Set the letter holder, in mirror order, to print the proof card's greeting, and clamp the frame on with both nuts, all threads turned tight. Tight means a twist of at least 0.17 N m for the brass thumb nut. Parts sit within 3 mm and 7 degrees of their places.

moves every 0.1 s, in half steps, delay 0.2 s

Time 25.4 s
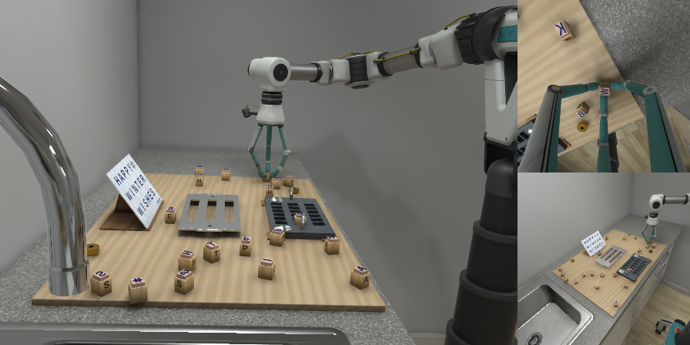C514 R509577566500600500586500551021t500483699i516511699m488507698e580501619

R504480498
R504468495
R505458489500504500500
R510450473500512500500i491490496
R518450451500522500500
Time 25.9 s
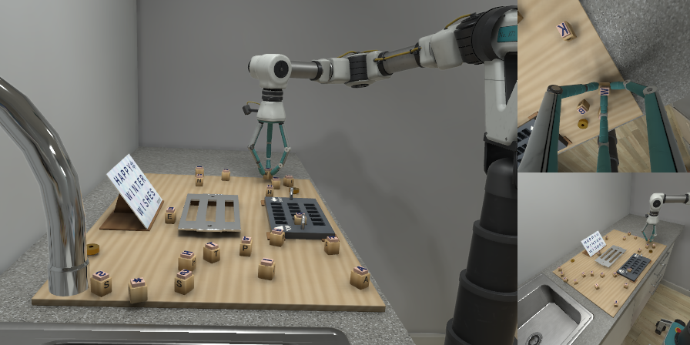C514 R509573566500600500586500550021t500483699i516511699m488507698e580500619

R530458421500536500500
R541470396500546500500
R547482374500556500500
R553490363501564498500
R556496355501568498500t500508498i489490496
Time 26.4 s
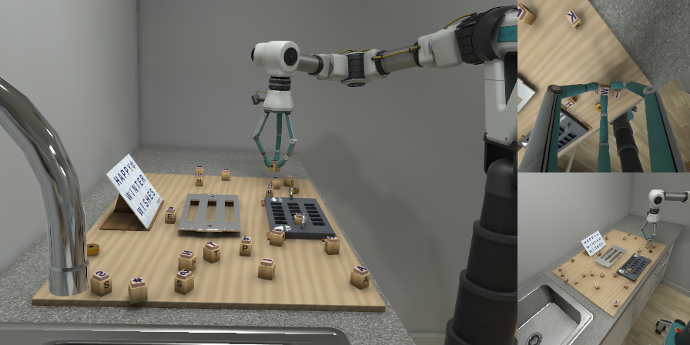C514 R514566553500600500595500531021t500483699i516511699m488507698e577499616

R557498353501568498500t500509498i488489495m506497498
R559498355500568500500t500510497i487488494m508496497
R556498358500566500500t500511497i486487494
R550500373500560500500m508496497e456516424
R543504393500550500500e463504436
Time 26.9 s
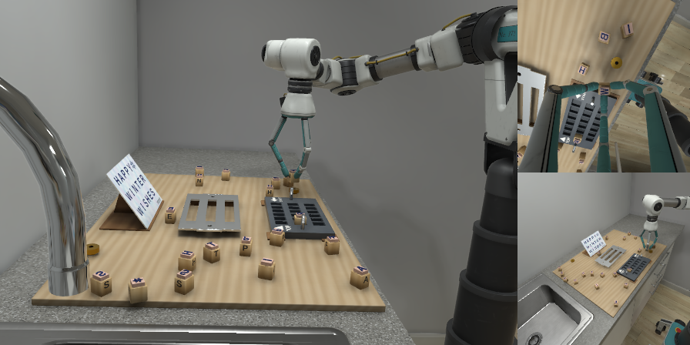C514 R526565521500600500598500480020t500483699i516510699m489507698e564507598

R531506424500538500500t500509497i489489495m506497498
R522508449500526500500t500508498i491490496m503499499
R513504472
hold
R504498495m504498499
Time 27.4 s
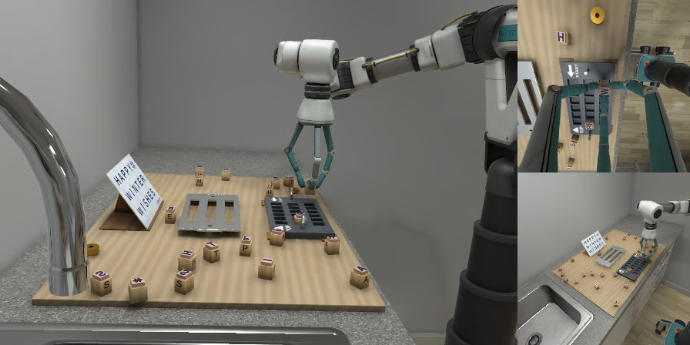C514 R532567505500600501589500455021t500483699i516510699m488507698e559508588

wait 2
R501504498
R501510498
R501518498502500501500
R501522498
R501524498
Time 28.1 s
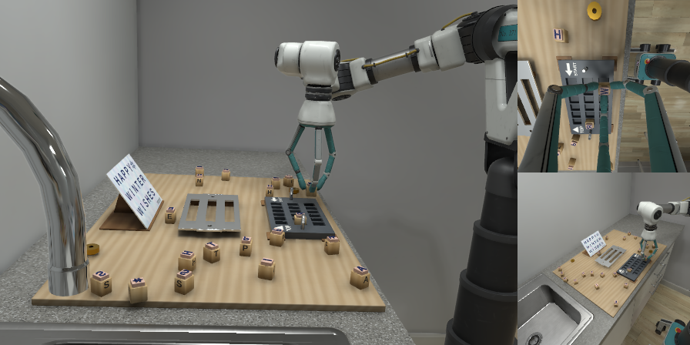C514 R532568504500600500589500454021t500483699i516510699m488507698e559509587

R501524498
R501522498
R501518498
R502514497
R504510498
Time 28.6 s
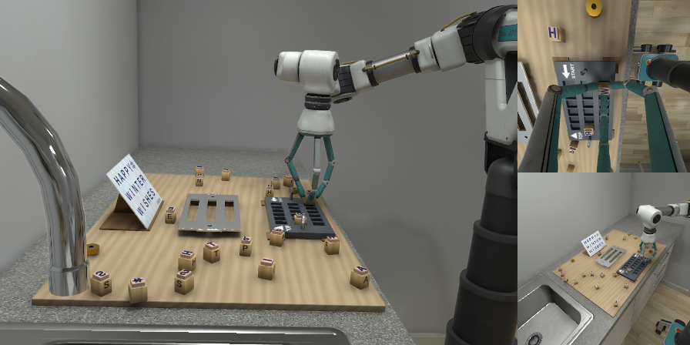C514 R532573504500600501589500454021t500483699i516510699m488507698e560511587

hold
hold
hold
hold
R501498498t500504499i495495498m501499500
Rt500501500i500500501m500500501
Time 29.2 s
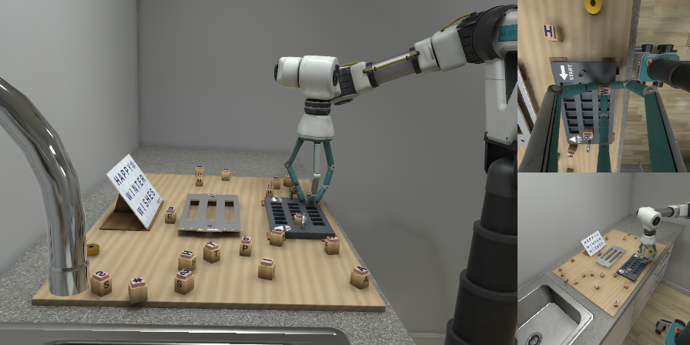C514 R532575504500600501589501454021t500483699i516510699m489507698e560512587

Rt500499500i501500500m499500500
Rt500498500i501500500m499501500
Rt500498500i502500499m498501499
Rt500497500i502501500m497502500
Ri502501500
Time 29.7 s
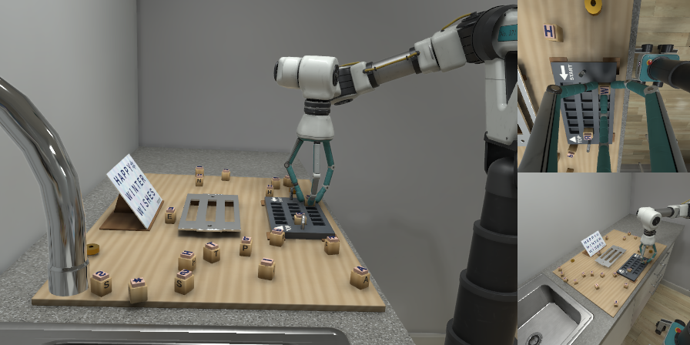C514 R532575504500600501589500454025t500480700i518511700m487508699e560512587

Ri501500500m497502501
Ri499499500m497502501
Ri499499500m497501501
hold
R502496497
R502492497m499501500
R502488497
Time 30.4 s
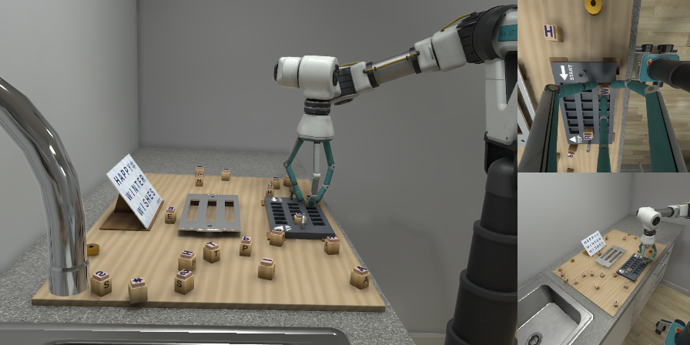C514 R532575505500600501589500454031t500478700i519511700m482510699e560512587

R502482497t500497500i502501500m497502500
R503472500
R501464498i502501500
R501458498
R501456498
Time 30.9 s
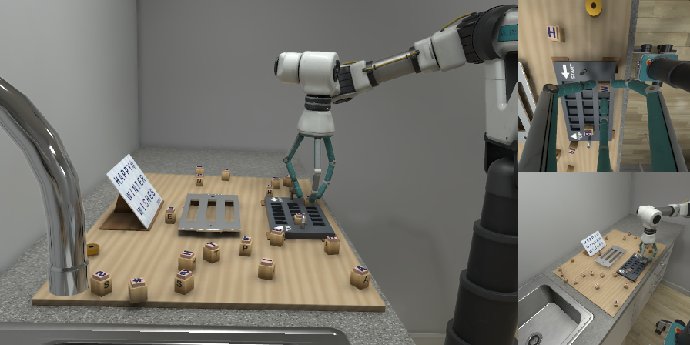C514 R532571504500600501589500454037t500475700i521512700m479513700e559510587

R502458497e490472503
R504462498e490464507
R504470498e490462507
R504480498
hold
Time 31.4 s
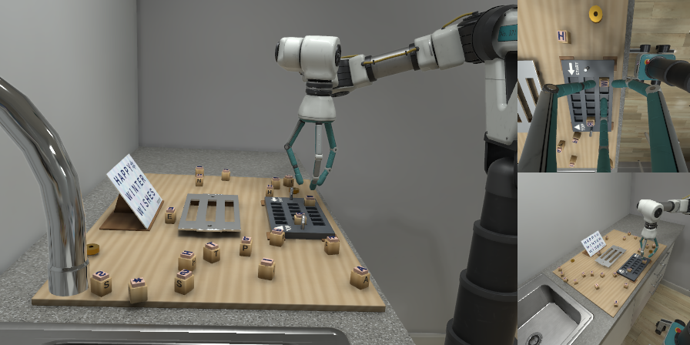C514 R532563504500600501589501454037t500475700i521512700m479513700e557505588

hold
hold
R501498498
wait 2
B502505505
B505513514
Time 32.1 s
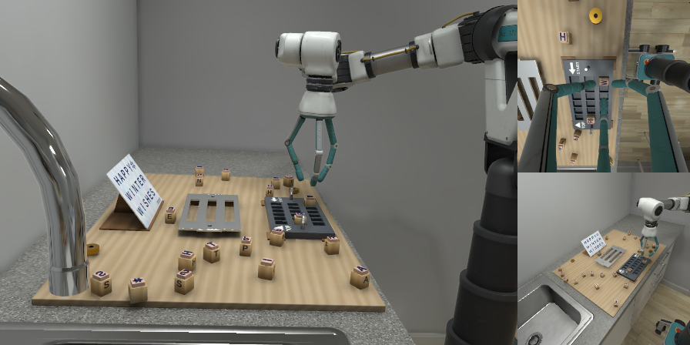C514 R532562504500600501589500454037t500475700i521512700m479513700e557503588

B509523525
B513532535
B516541543
B519548551
B521554558
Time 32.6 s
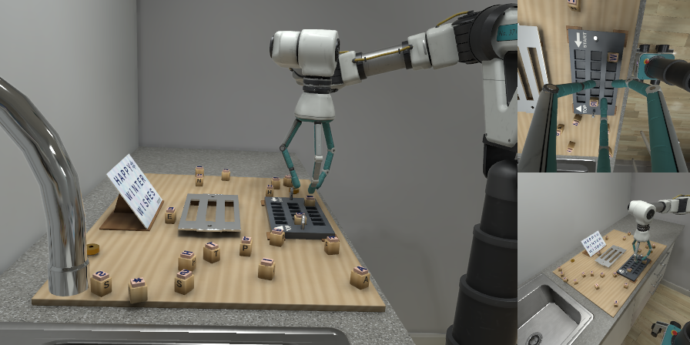C514 R528562485500600501592500462037t500475700i521512700m479513700e547503571

B522558564
B523562567
B524564570
B524565571
B523565570
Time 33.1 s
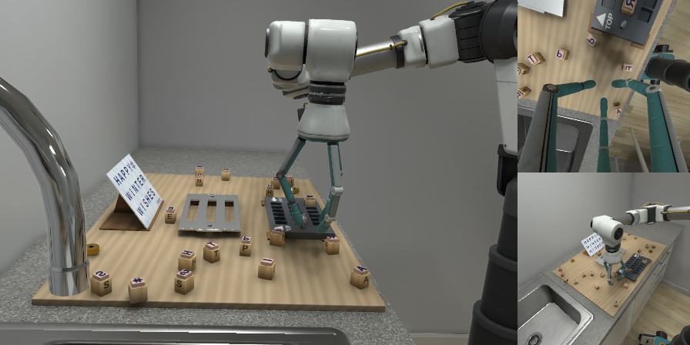C514 R525562426500600501599500484037t500475700i521512700m479513700e525503517

B523563568
B522559564
B520553559
B518547552
B516540544
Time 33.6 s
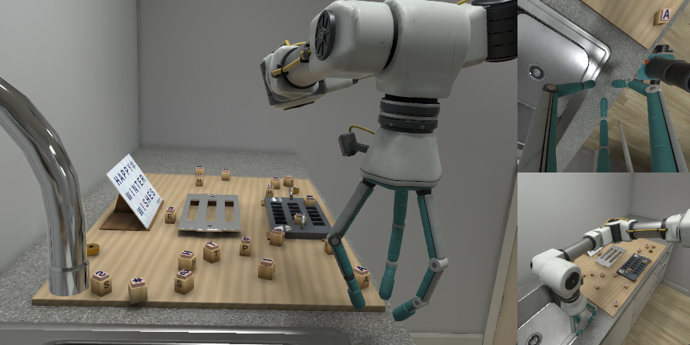C514 R538562363499600501600500509037t500475700i521512700m479513700e514503452

B513532535
B509523525
B505514515
hold
hold
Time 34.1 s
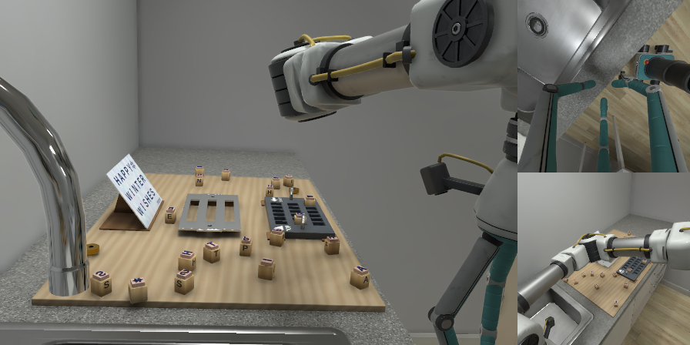C514 R552562330499600501597501523037t500475700i521512700m479513700e516503411

hold
hold
hold
hold
hold
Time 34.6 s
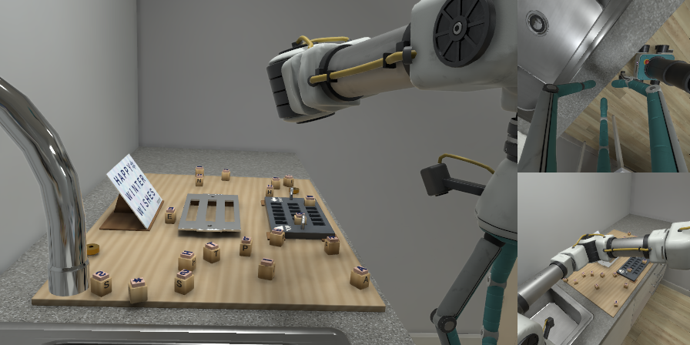C514 R551562332500600501597500523037t500475700i521512700m479513700e516503411

hold
hold
hold
R494498505
R485498511500502500500
R464500523500506500500
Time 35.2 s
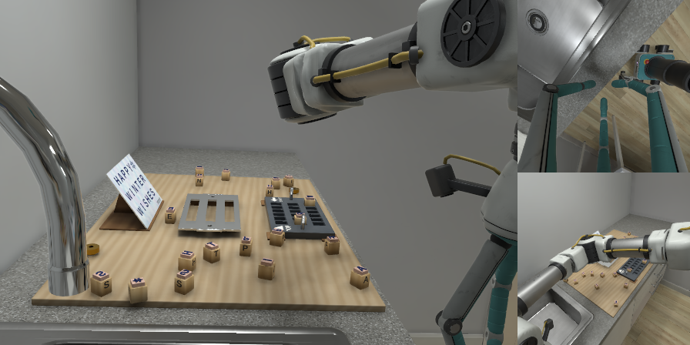C514 R552562331499600501597501523037t500475700i521512700m479513700e517503410

R444500533500508500500
R418502549500512500500
R398502559500514500500
R383504569500516500500
R377504571499518502500
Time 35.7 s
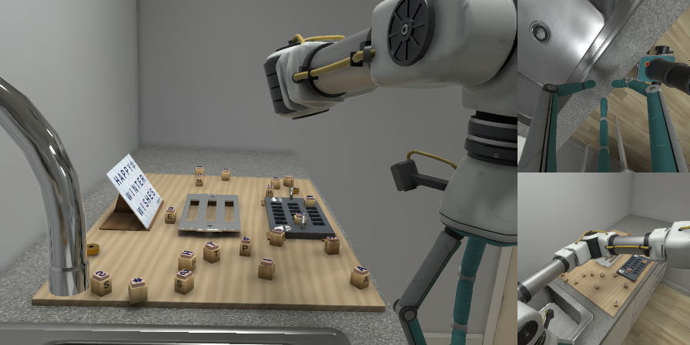C514 R543563336500600501598500519037t500475700i521512700m479513700e515502419

R376504573499518502500
R376504573499518502500
R374506574500518500500
R374506574500518500500
R373504573500518500500
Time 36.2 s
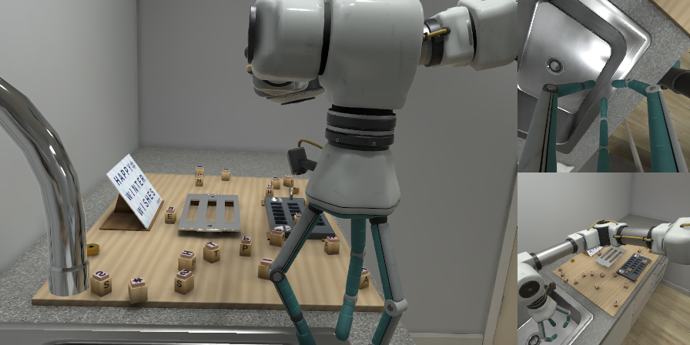C514 R517564350500600500600500506037t500475700i521512700m479513700e513499439

R374506572500518503500
R374506574500518503500
R376506573500518503500
R374504574500518500500
R374506574500518500500
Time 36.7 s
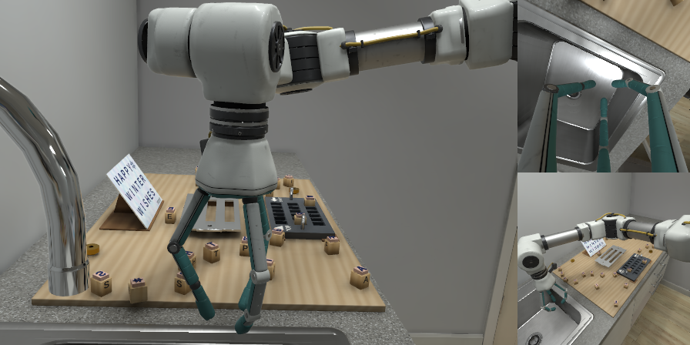C514 R488566367500600500600500492037t500475700i521512700m479513700e514496453

R373506573499518502500
R376504573500518503500
R376502573500518503500
R376502573500516503500
R377502571500516503500
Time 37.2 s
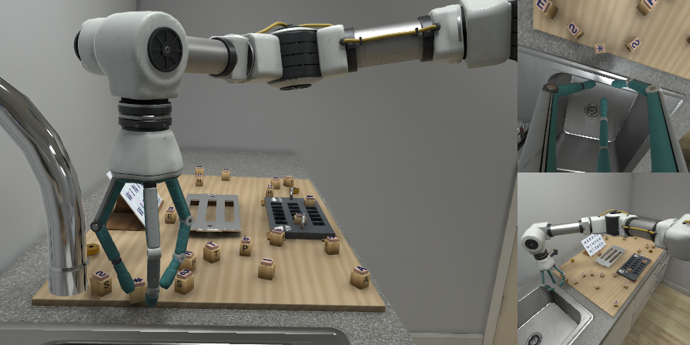C514 R463568381501600500598499481037t500475700i521512700m479513700e514494454

R381504569500516503500
R397502561500516503500
R414500551500512503500
R441498537500508503500
R462498525500506503500
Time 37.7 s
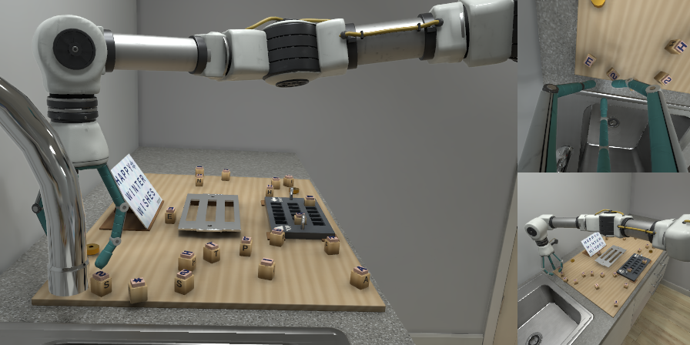C514 R437569395501600500595499469037t500475700i521512700m479513700e512492445

hold
R495496506
hold
hold
hold
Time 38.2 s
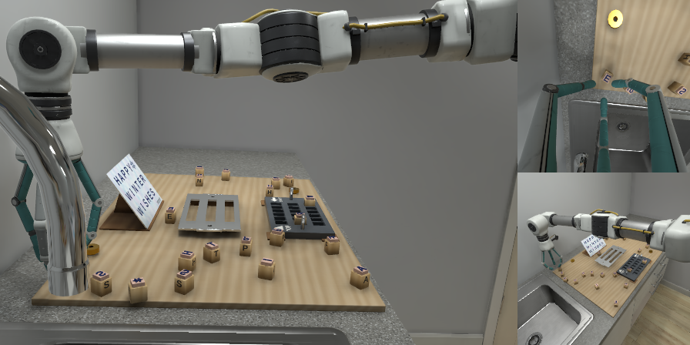C514 R428569401500600500594500465037t500475700i521512700m479513700e511490437

hold
hold
R507496500
R510494500
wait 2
R507496500
hold
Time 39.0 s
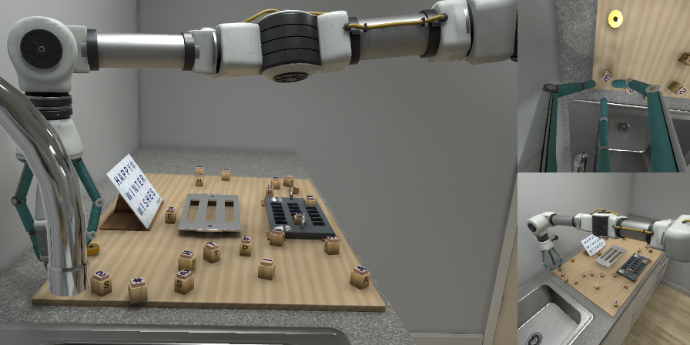C514 R428569400500600500594500465037t500475700i521512700m479513700e511490438

hold
R506496505500502500500
R507496510
R508496520500506500500
R507496527500508500500
R508496526500508500500
R508496520
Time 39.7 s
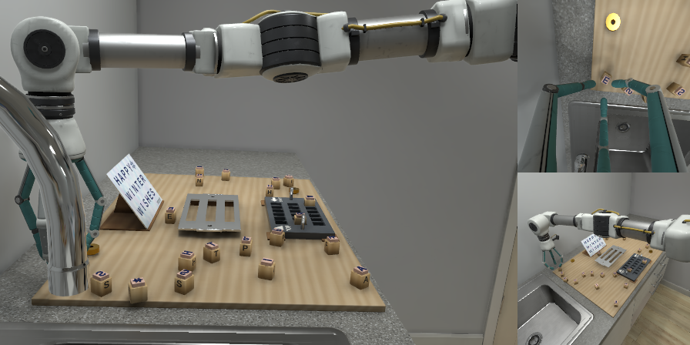C514 R428569402500600500593500463037t500475700i521512700m479513700e511490439

hold
hold
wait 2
R504504501
R504510501
R506520502502498501500
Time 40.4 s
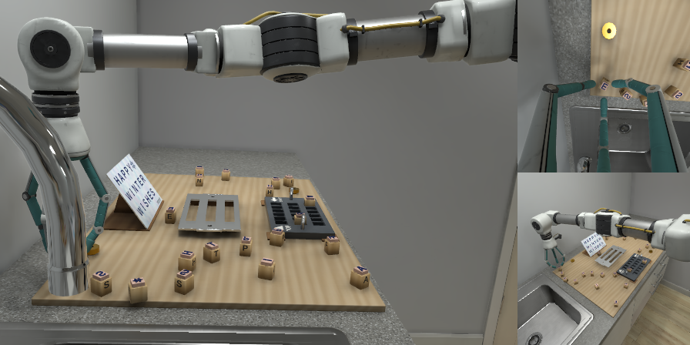C514 R429569406500600500592500460037t500475700i521512700m479513700e511490443

R506524502
R506526502
R504524501t500503500i497498500m502498500
R506520499500500500500t500506500i495497500m504497500
R506512499m504497500
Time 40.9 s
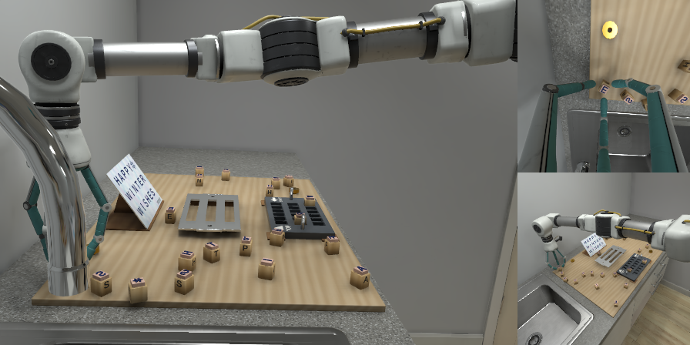C514 R429574406500600501592500461037t500475700i521512700m479513700e512493441

R506504499t500506500i495497500m504498500
Rt500505500i499500500m505498500
Rt500502499i497499499m503499499
Rt500504498i492496497m508496497
Rt500507497i486493495m513493495
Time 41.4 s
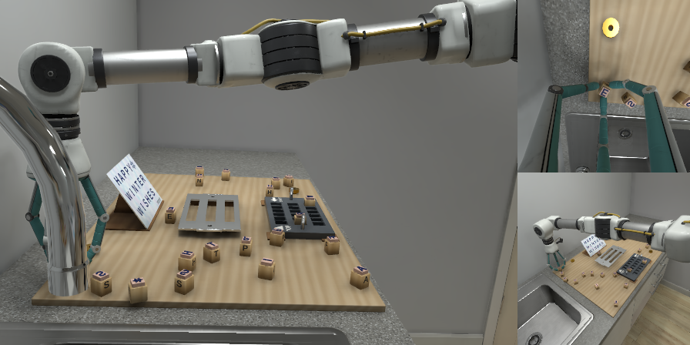C514 R429577406500600501592500461024t500484700i517509700m483509700e512493440

Rt500508497i485492495m514493495
Ri486493495
hold
Ri486494495
Rm514495495
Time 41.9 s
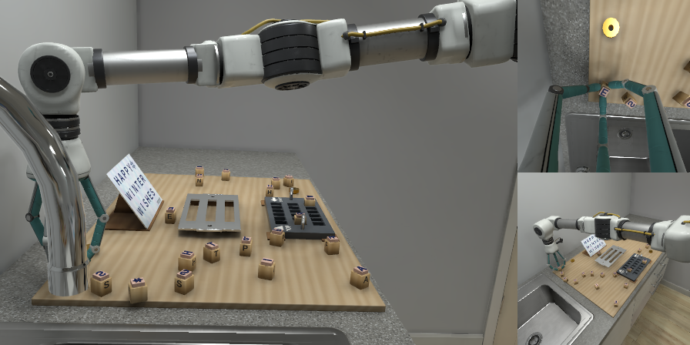C514 R429577406500600501592500461020t500487698i516508699m484507699e512493440

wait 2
R507490500
R507482500
R506470502
R509460504500502500500
R521454512500506500500
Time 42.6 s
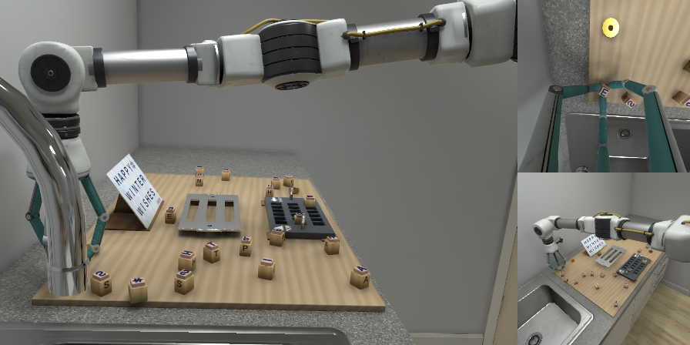C514 R429576406500600501592500461019t500487698i516508699m484507699e512493441

R535452523500510500500
R556456538500516500500
R576462552500524500500
R594474568500530500500
R608484576498534499500t500505498i485495495
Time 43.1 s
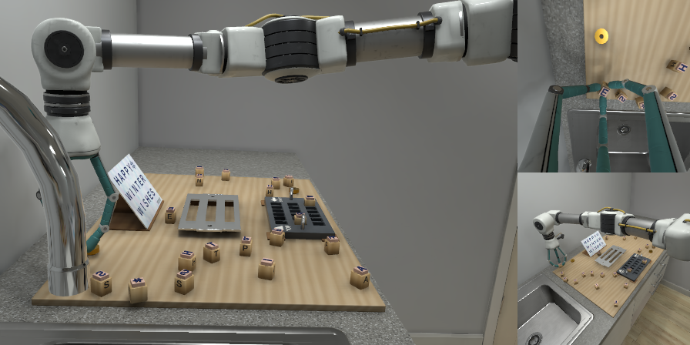C514 R434567410500600501589501455019t500487698i516508699m484507699e514491457

R615492583498538499500
R619494584498538499500
R621496585500540497500
R621496585500540497500
R620496587500540497500t500505499m515496496
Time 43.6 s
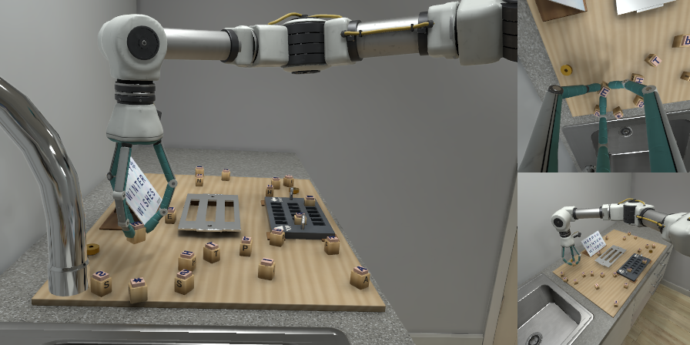C514 R453565425499600501577501436019t500487697i516508699m484507699e524487481

R618496586500538497500
R618496586500538497500e587424585
R619496584498538499500m515496495e592422577
R619498584498540499500e595420567
R618498586498540499500e600422560
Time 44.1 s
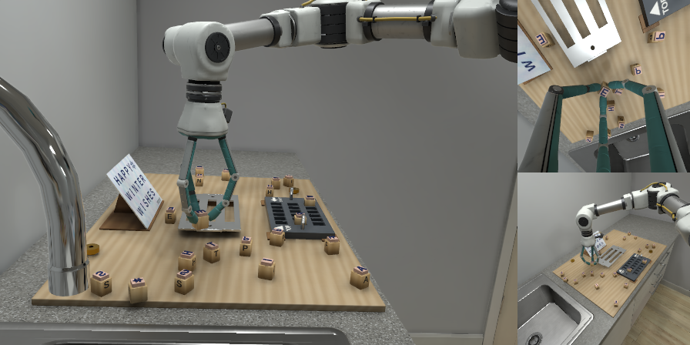C514 R477565443499600501557501418020t500487698i516508699m484508699e540472503

R618498586500540497500
R617496585500538497500
R616496582500538497500
R610496580500536500500
R597500570500532500500e594450521
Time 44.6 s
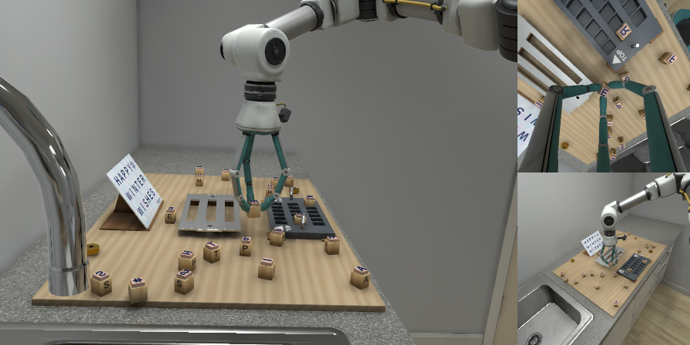C514 R503565462500600500529501404020t500487698i516508699m484508699e566452517

R582502557500528500500e578464515
R559506541500520497500e553482512
R538506525500514497500
R521504512
hold
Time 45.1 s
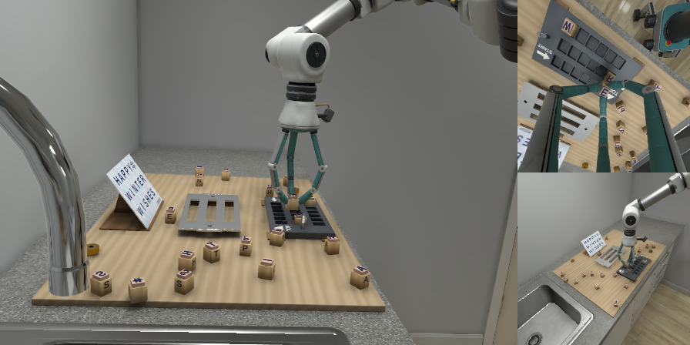C514 R521566475500600500508500400020t500487698i516508699m484508699e582444520

hold
R501498498i484496495
hold
hold
hold
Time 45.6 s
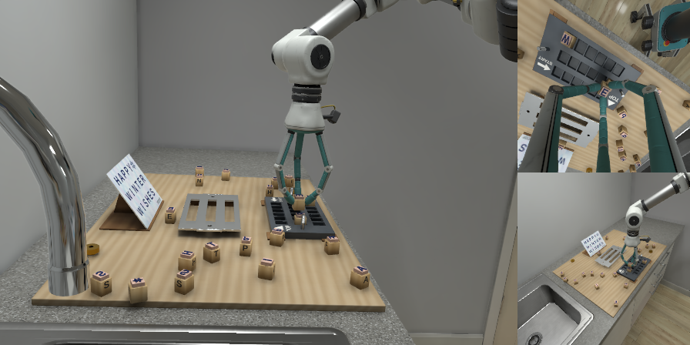C514 R523566477501600500506500400020t500487698i516508699m484508699e583444521

hold
R498498496
R495500496m516496495
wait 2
Rt500504499
hold
